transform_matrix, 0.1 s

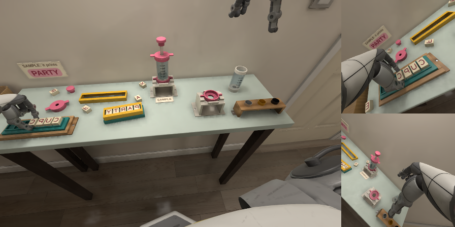R 439 -352 337, 0 0 -100, 100 0 0, 104, tips 9 -10 133, 25 112 135, 7 113 135, -11 113 131. L 601 310 44, 1 0 -100, -97 23 -1, 16, tips 15 -27 134, 17 -70 135, 7 -48 68, -11 -46 60. Base. Camera 127 -28 449, 62 -24 -75, -35 -94 0
right matrix: -0.001 1.000 -0.003 0.439 1.000 0.001 0.001 -0.352 0.001 -0.003 -1.000 0.337; gripper: 0.104; thumb: 0.009 -0.010 0.133; index: 0.025 0.112 0.135; middle: 0.007 0.113 0.135; ring: -0.011 0.113 0.131
left matrix: -0.225 -0.974 0.006 0.601 -0.974 0.225 -0.003 0.310 0.001 -0.006 -1.000 0.044; gripper: 0.016; thumb: 0.015 -0.027 0.134; index: 0.017 -0.070 0.135; middle: 0.007 -0.048 0.068; ring: -0.011 -0.046 0.060
base: 0.000 0.000 0.000

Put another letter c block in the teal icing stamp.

right matrix: -0.001 1.000 -0.002 0.439 1.000 0.001 0.001 -0.352 0.001 -0.002 -1.000 0.337
left matrix: -0.225 -0.974 0.002 0.601 -0.974 0.225 -0.001 0.311 0.001 -0.002 -1.000 0.042; gripper: 0.018; thumb: 0.014 -0.025 0.133; index: 0.017 -0.074 0.135
